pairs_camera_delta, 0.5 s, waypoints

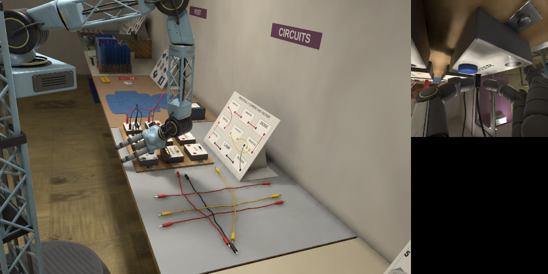R -289 44 1499, -67 32 67, -63 25 -74, 16, tips 0 -22 158, 30 102 173, 0 17 161, -30 102 173. Base. Camera 712, 8 -92 -39

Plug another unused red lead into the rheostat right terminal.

position x=+25 y=-25 z=-28 rotation rx=-0.9 ry=+0.6 rz=-1.3 grip=+40 thumb thumb_x=+0 thumb_y=-20 thumb_z=+9 index index_x=+0 index_y=+22 index_z=-15 middle middle_x=+0 middle_y=+22 middle_z=+5 ring ring_x=+0 ring_y=+23 ring_z=-15 | base forward=+0 left=+0 turn_left=+0.0
